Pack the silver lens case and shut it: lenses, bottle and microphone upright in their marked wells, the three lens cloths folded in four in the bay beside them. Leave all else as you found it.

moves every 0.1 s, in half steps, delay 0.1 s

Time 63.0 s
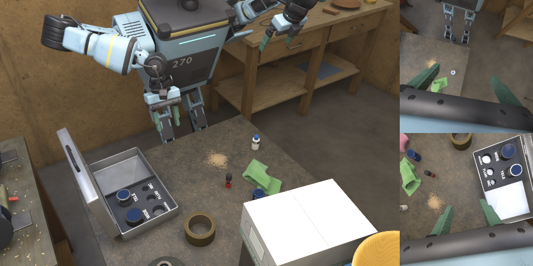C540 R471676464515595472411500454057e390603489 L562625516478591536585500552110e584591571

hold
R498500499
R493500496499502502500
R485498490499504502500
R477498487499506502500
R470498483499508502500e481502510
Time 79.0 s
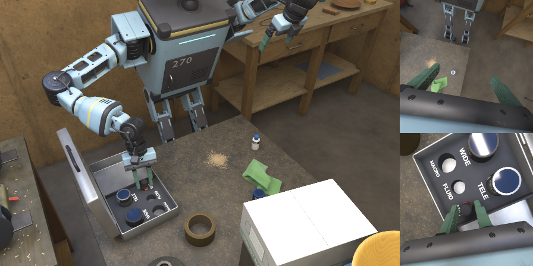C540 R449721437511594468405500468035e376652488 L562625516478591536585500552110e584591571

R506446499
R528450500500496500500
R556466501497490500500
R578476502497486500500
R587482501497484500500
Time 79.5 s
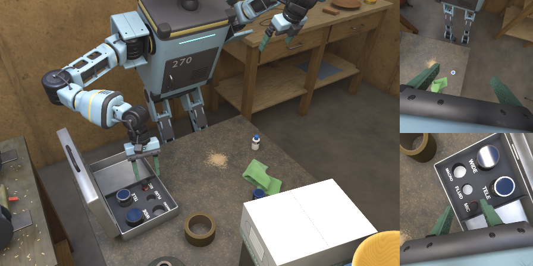C540 R455709437513594467407500464058e378651486 L562625516478591536585500552110e584591571

R591482499498484499500e564506462
R592484501497484497500
R591492499497484497500
R589502495497486497500
R592506492497486497500
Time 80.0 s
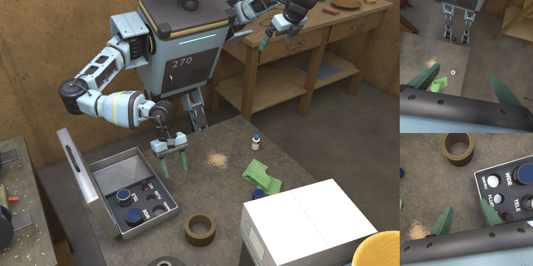C540 R480705437519593467413500450058e396654477 L562625516478591536585500552110e584591571

R592508492497486497500
R592508492497486497500e575506484
R592508492497486497500
R592506492497486497500
R590508494497486497500
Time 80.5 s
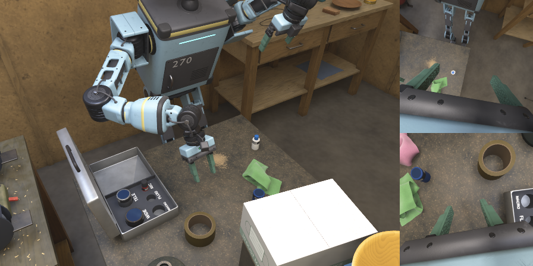C540 R508707435525591468421500438058e422657471 L562625516478591536585500552110e584591571

R590506494497486497500
R589506492497486497500
R592506492497486497500
R592508492497486497500e585496513
R592508492495484496500
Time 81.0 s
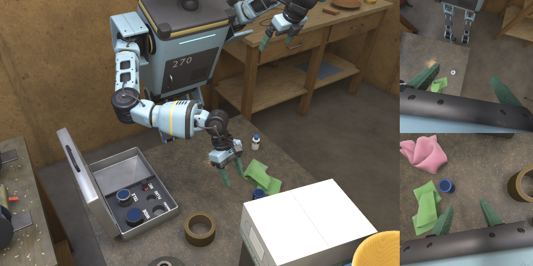C540 R530709433530591470429500429058e440659472 L562625516478591536585500552110e584591571

R586510493497486497500
R559522491498492499500
R530532488
R512534489498500499500
R506524492
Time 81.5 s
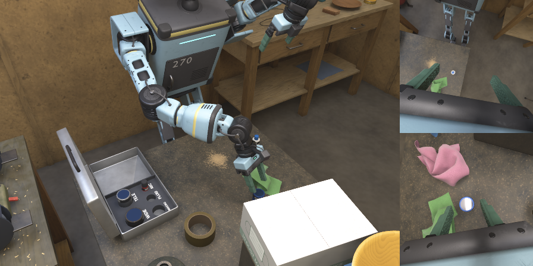C540 R549715430534590471437499423058e461661478 L562625516478591536585500552110e584591571

R503512497
hold
hold
hold
R500510500
R503520500501498498500
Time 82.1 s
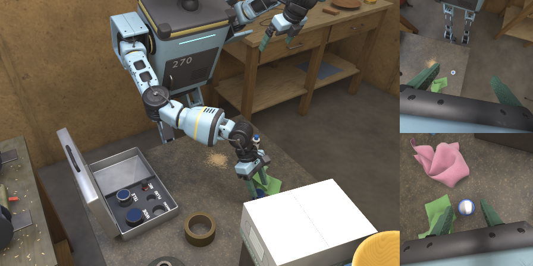C540 R549717429534589471436499423058e462661479 L562625516478591536585500552110e584591571

R503526500
R502528501
R502524501
R502516501
R500508500
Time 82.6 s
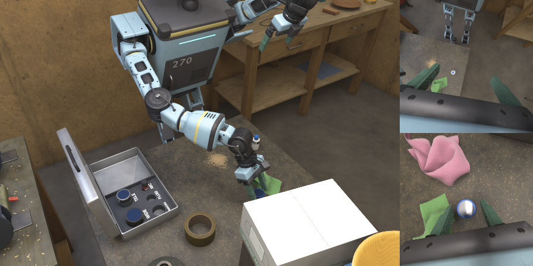C540 R550723429535589472437500422058e463664480 L562626516478591536585500552110e584591571

hold
hold
R500500500500500500496
hold
R500500500500500500496
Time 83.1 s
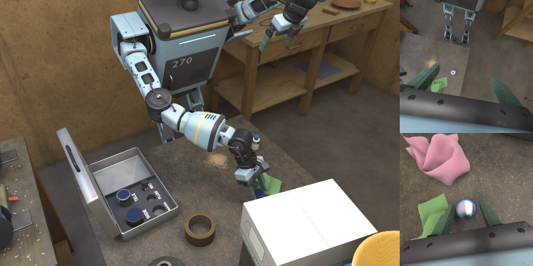C540 R550724429535589472437500422054e463665481 L562625516478591536585500552110e584591571

hold
R500500500500500500496
hold
R500500500500500500496
hold
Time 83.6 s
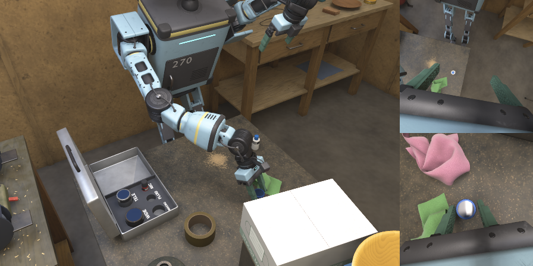C540 R550724429535589472437500422042e463665481 L562625516478591536585500552110e584591571

R500500500500500500496
hold
R500500500500500500496
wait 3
R500488500
R500474500
R498458499
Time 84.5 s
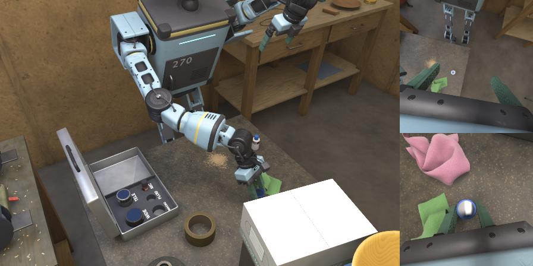C540 R550724429535589472437500422039e463665480 L562626516478591536585500552110e584591571

R493452499
R471456497500504500500e459476477
R444466493500510500500
R425472491501512498500
R418476490501512498500
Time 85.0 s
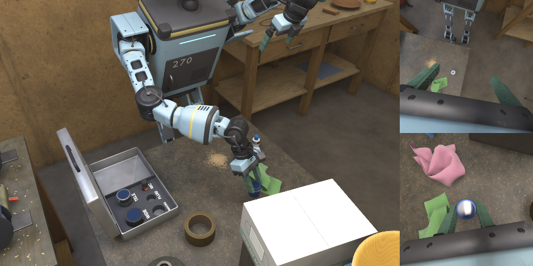C540 R544712429534589470434500425039e454660475 L562626516478591536585500552110e584591571

R415478490502514501500
R418478490502514501500
R418484487500514500500e425488491
R417492484500516500500e427488495
R414496482500516500500
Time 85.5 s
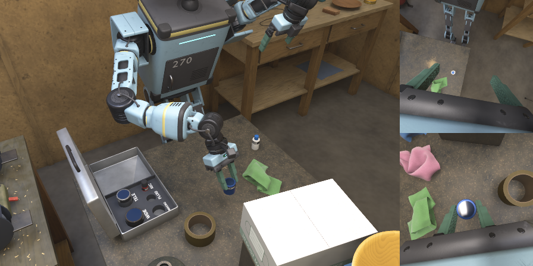C540 R521707426531589466425500434039e432658471 L562625516478591536585500552110e584591571

R414500482502516501500
R416500480502518501500
R416500480500518500500
R414500482500516500500
R416500483500516500500e439488512
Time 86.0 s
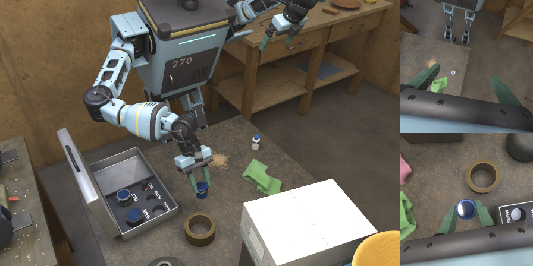C540 R498706421525589462415501447039e413657472 L562626516478591536585500552110e584591571

R416500480500518500500
R416500480500518500500
R419504483502516501500
R423506484502514501500
R435514485
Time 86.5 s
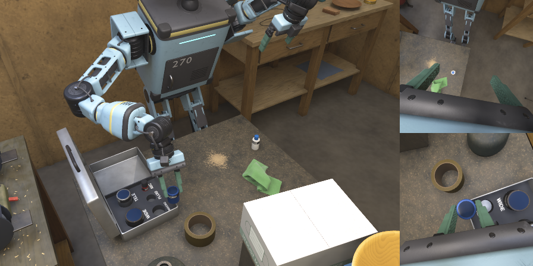C540 R474706416518589459408501461039e397655476 L562626516478591536585500552110e584591571

R452522489
R474528494
R491530498
R498524499
R500516500
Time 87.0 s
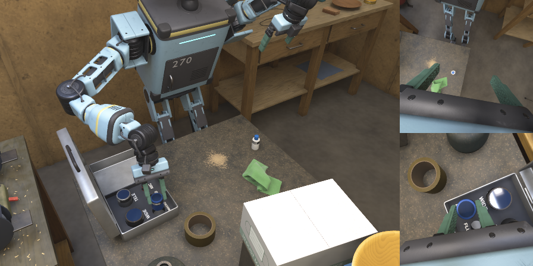C540 R463712414517589458407501464039e391656479 L562625516478591536585500552110e584591571

R500508500
hold
hold
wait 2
R503500500
R503502500
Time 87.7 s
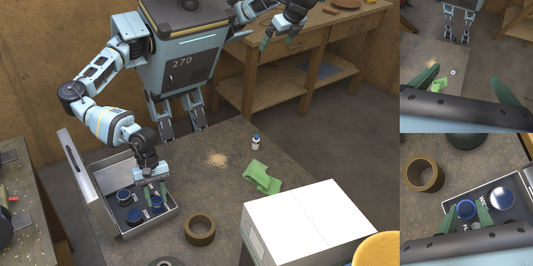C540 R463715414517589458407501464039e391657479 L562625516478591536585500552110e584591571

hold
R500502500
R502502501
R502504501
R500508500
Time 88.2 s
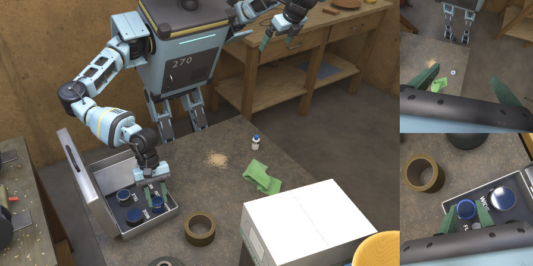C540 R464716414517589458407501464039e391657479 L562625516478591536585500552110e584591571

R498510499
R500510500
R500510500
R500510500
R500508500e501496498
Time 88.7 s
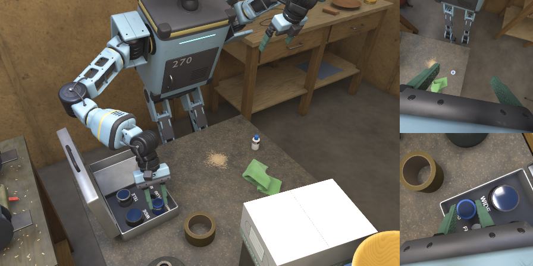C540 R464718414517589458407501464039e392658479 L562625516478591536585500552110e584591571

R499508502
R499508502
R500512500
R500512500
R500510500
